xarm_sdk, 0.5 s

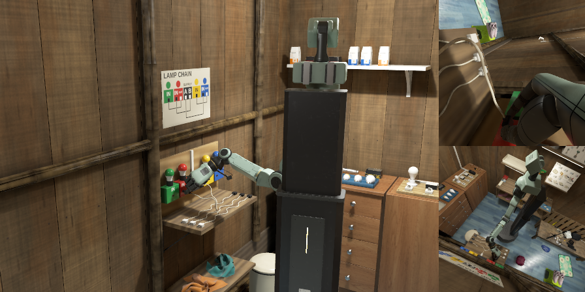R 167 649 122, 11 70 -71, -98 19 3, 8, tips 20 37 149, 22 74 150, 8 54 75, -13 51 67. Base. Camera -1783 -185 843, 92 32 -22, 32 -95 0
arm.set_servo_cartesian([167.5, 648.9, 122.4, 177.6, 44.9, -102.6])
arm.set_gripper_position(60)
arm.move_thumb(19.8, 37.0, 148.5)
arm.move_index(21.8, 74.2, 150.4)
arm.move_middle(8.5, 54.3, 75.4)
arm.move_ring(-13.3, 51.4, 67.1)
base.move(0.0, 0.0, 0.0)

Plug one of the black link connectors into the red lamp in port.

arm.set_servo_cartesian([165.0, 652.9, 125.1, 177.9, 42.1, -106.8])
arm.set_gripper_position(0)
arm.move_thumb(21.7, 52.7, 144.3)
arm.move_index(23.9, 58.1, 145.3)
arm.move_middle(8.5, 53.5, 76.0)
arm.move_ring(-13.3, 51.0, 67.3)
